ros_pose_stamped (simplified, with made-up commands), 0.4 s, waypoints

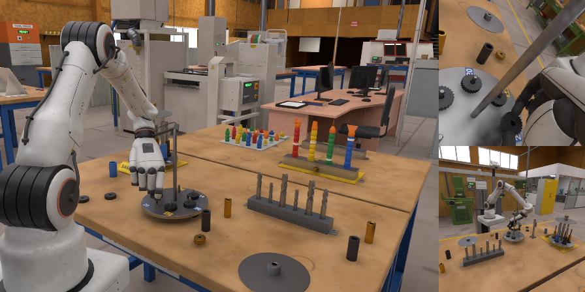R 536 21 53, 0 -1 -100, -82 -57 1, 18, tips 24 39 154, 25 93 156, 9 64 89, -14 61 79, -31 59 72. Base. Camera -402 -498 539, 91 30 -28, 32 -95 3
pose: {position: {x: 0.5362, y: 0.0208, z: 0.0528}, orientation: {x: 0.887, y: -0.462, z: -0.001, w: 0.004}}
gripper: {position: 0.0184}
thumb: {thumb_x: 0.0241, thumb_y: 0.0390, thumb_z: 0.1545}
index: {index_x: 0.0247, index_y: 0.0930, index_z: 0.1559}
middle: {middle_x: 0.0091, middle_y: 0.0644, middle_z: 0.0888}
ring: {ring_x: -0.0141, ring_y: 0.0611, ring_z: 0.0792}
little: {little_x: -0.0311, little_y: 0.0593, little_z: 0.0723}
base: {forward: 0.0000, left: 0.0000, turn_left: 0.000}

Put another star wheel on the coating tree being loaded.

pose: {position: {x: 0.5365, y: 0.0202, z: 0.0433}, orientation: {x: 0.887, y: -0.462, z: -0.001, w: 0.003}}
gripper: {position: 0.0035}
thumb: {thumb_x: 0.0248, thumb_y: 0.0494, thumb_z: 0.1509}
index: {index_x: 0.0263, index_y: 0.0829, index_z: 0.1520}
middle: {middle_x: 0.0092, middle_y: 0.0645, middle_z: 0.0887}
ring: {ring_x: -0.0143, ring_y: 0.0615, ring_z: 0.0786}
little: {little_x: -0.0303, little_y: 0.0588, little_z: 0.0730}
base: {forward: -0.0001, left: 0.0000, turn_left: 0.000}
